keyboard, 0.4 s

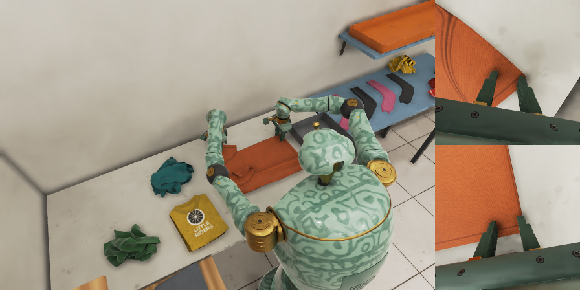R 258 1098 1003, 0 100 0, -41 0 91, 34. L -61 1097 946, 1 100 1, -42 -1 91, 33. Base. Camera 1914, -5 75 66, 100 6 0

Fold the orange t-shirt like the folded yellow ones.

R> f5 x2 L> f5
